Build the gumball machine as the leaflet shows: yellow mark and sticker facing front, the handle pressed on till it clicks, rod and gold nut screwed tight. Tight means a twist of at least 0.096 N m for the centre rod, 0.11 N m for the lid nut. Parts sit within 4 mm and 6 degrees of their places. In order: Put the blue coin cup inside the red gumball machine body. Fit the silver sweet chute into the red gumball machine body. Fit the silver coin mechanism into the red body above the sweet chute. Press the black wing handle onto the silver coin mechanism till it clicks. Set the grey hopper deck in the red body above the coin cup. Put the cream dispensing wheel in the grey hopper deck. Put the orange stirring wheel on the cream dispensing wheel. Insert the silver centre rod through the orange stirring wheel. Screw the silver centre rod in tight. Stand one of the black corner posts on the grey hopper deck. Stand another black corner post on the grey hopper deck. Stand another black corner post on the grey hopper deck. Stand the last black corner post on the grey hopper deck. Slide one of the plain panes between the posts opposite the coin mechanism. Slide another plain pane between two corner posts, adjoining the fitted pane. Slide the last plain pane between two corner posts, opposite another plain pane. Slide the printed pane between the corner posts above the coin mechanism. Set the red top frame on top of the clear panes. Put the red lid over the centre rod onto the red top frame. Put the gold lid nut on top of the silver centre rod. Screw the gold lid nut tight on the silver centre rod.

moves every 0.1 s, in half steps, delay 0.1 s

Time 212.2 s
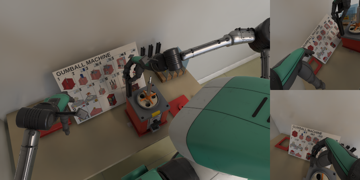C556 R497653371454586479453497588014t515534624i524562625m507562625r490542556l478542551e614604378 L445650326500600501510501400096t515516621i521392623m504390623r487389619l472392600e443633224

hold
Rt503524490i498488496r499501500
R500500500t501511497i499495499m499494498r500501500
Rt500499500i500501500m500501500r500499500
Ri500501500r500499500
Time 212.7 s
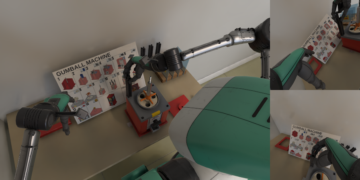C556 R497653371455587479453497588015t515533624i524563625m507563625r490543556l478542551e614604378 L445650326500600501510501400096t515516621i521392623m504390623r487389619l472392600e443633224

R501496501t500499500i500502500m500502500
R507490504t500499500i500502500m500502500
R515478513500502500500t500497500i500504500m500504500
R525472523t500492500i500506500m500505500r500500503l501498502
